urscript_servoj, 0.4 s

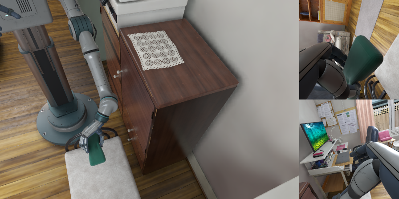R joints 143 59 74 142 38 74 -60, 457 -24 1272, 49 68 -54, 87 -46 21, 93, tips 15 -10 122, 21 103 119, 4 105 123, -13 105 119, -28 101 98. L joints 81 0 2 34 -117 52 -5, 712 74 766, 64 -13 -75, 17 99 -3, 50, tips 16 -15 122, 21 -81 123, 4 -79 123, -12 -75 120, -28 -76 107. Torso joints 845. Camera 1111 51 1645, -47 36 -80, 50 86 9
servoj([2.4952, 1.0346, 1.2863, 2.4802, 0.6706, 1.2924, -1.0428]) # right
rq_move(0) # right
set_thumb([0.015, -0.010, 0.122]) # right
set_index([0.021, 0.103, 0.119]) # right
set_middle([0.004, 0.105, 0.123]) # right
set_ring([-0.013, 0.105, 0.119]) # right
set_little([-0.028, 0.101, 0.098]) # right
servoj([1.4154, -0.0018, 0.0311, 0.5902, -2.0504, 0.9082, -0.0867]) # left
rq_move(117) # left
set_thumb([0.016, -0.015, 0.122]) # left
set_index([0.021, -0.081, 0.123]) # left
set_middle([0.004, -0.079, 0.123]) # left
set_ring([-0.012, -0.075, 0.120]) # left
set_little([-0.028, -0.076, 0.107]) # left
set_torso([0.845])

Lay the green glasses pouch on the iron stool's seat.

servoj([2.4973, 1.0344, 1.2919, 2.4739, 0.6810, 1.2923, -1.0507]) # right
servoj([1.4282, -0.0060, 0.0180, 0.6056, -2.0342, 0.9108, -0.0917]) # left
rq_move(126) # left
set_thumb([0.015, -0.017, 0.122]) # left
set_index([0.021, -0.080, 0.123]) # left
set_middle([0.004, -0.078, 0.123]) # left
set_torso([0.834])
